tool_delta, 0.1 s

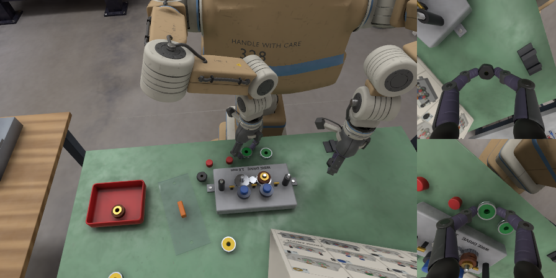R 86 714 440, 0 100 1, 78 0 62, 32, tips 0 -24 146, 0 25 146. L 310 643 354, 0 100 0, 50 0 86, 25, tips 0 21 146, 0 -21 147. Base. Camera 731, -4 82 56, 100 5 0

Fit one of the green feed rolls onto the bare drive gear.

R500500482500500500485t500505498i500492498 L500500500500500500485t500484495i500524490 B500500500
